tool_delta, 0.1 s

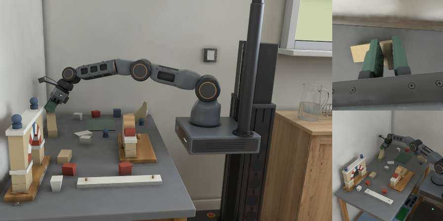R -537 395 1455, -53 82 -23, -39 1 92, 18. Base. Camera 510, 1 25 97, 100 -5 0

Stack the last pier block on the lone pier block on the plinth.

R505498492499500502482
